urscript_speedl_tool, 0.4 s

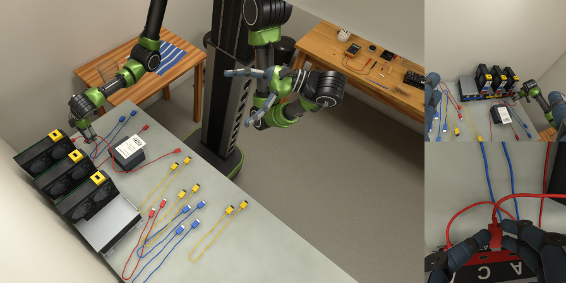R -490 995 655, 1 99 -17, 80 -11 -59, 10, tips 0 -13 144, 12 15 145, -12 13 146. L 111 502 482, -91 29 -29, -38 -34 86, 126, tips 0 75 145, 12 -74 147, -12 -74 147. Base. Camera 1934, 6 83 55, 100 -7 0

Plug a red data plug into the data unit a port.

speedl(in_tool([-0.045, -0.021, 0.034, 0.01, 0.00, 0.01]), a=5) # right
rq_move(255) # right
set_thumb([0.000, 0.000, 0.000]) # right
set_index([0.000, 0.000, 0.000]) # right
set_middle([0.000, 0.000, 0.000]) # right
speedl(in_tool([0.000, 0.000, 0.001, 0.00, 0.00, 0.00]), a=5) # left
rq_move(0) # left
set_thumb([0.000, 0.000, 0.000]) # left
set_index([0.000, 0.000, 0.000]) # left
set_middle([0.000, 0.000, 0.000]) # left
set_base([0.000, 0.000, 0.000])
